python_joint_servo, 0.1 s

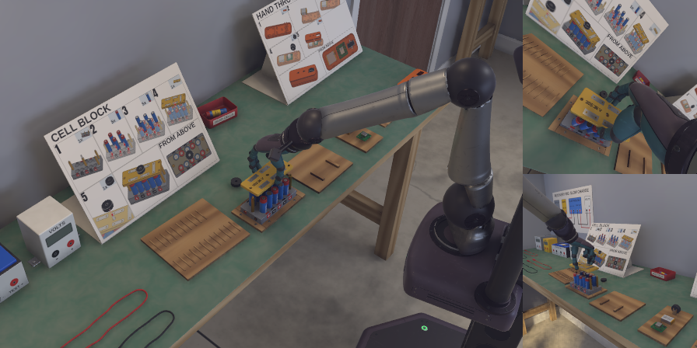R joints -30 13 -18 109 -28 27 49, 542 80 114, 2 0 -100, 97 -24 2, 53, tips 15 12 125, 23 80 125, 6 80 125, -10 42 56, -22 41 51. Torso joints 592. Base. Camera 24 1193 1235, 32 -67 -68, -89 -45 2
arm.servo_j([-0.524, 0.224, -0.313, 1.898, -0.492, 0.474, 0.862])
arm.gripper.move(0.053)
arm.move_thumb(0.015, 0.012, 0.125)
arm.move_index(0.023, 0.080, 0.125)
arm.move_middle(0.006, 0.080, 0.125)
arm.move_ring(-0.010, 0.042, 0.056)
arm.move_little(-0.022, 0.041, 0.051)
torso.move(0.592)
base.move(0.000, 0.000, 0.000)

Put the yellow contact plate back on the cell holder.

arm.servo_j([-0.521, 0.223, -0.321, 1.927, -0.503, 0.447, 0.868])
arm.gripper.move(0.038)
arm.move_thumb(0.016, 0.034, 0.121)
arm.move_index(0.022, 0.069, 0.124)
arm.move_middle(0.006, 0.069, 0.123)
arm.move_little(-0.021, 0.041, 0.051)
